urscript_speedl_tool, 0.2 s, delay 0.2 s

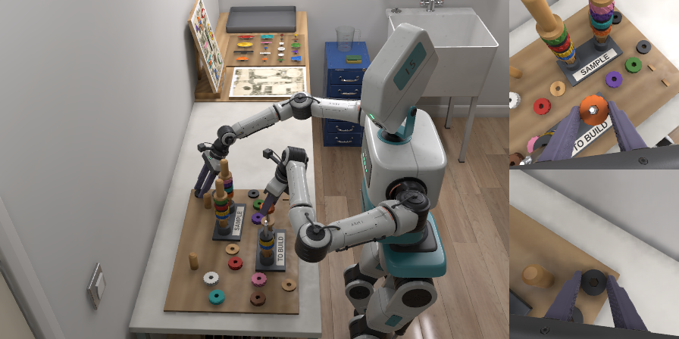R -263 1308 1530, -46 87 -19, -38 0 93, 44. L 2 1168 1277, -31 93 20, 54 0 84, 48. Base. Camera 1335, -2 62 78, 100 4 0

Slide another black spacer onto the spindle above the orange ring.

speedl(in_tool([0.000, 0.000, 0.000, 0.00, 0.00, 0.00]), a=5) # right
rq_move(189) # right
speedl(in_tool([-0.026, 0.000, 0.067, 0.00, 0.00, 0.00]), a=5) # left
rq_move(178) # left
set_base([0.000, 0.000, 0.00])
